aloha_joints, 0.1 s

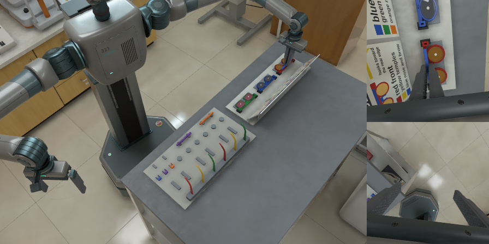R joints 112 73 -98 109 -79 100 -103, 503 -467 267, 0 0 -100, -64 -77 0, 128. L joints 76 87 -90 77 93 -76 -91, 441 758 50, 0 0 -100, -99 -17 0, 6. Torso joints 738. Base. Camera 1179 -359 1316, -50 30 -81, 59 80 -7
[1.328, 1.519, -1.574, 1.337, 1.620, -1.329, -1.592, 0.05, 1.960, 1.276, -1.707, 1.906, -1.383, 1.752, -1.804, 1.00, 0.738, 0.000, 0.000, 0.000]

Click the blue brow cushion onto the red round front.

[1.322, 1.515, -1.577, 1.327, 1.619, -1.318, -1.599, 0.00, 1.960, 1.276, -1.707, 1.906, -1.383, 1.752, -1.803, 1.00, 0.738, 0.000, 0.000, 0.000]
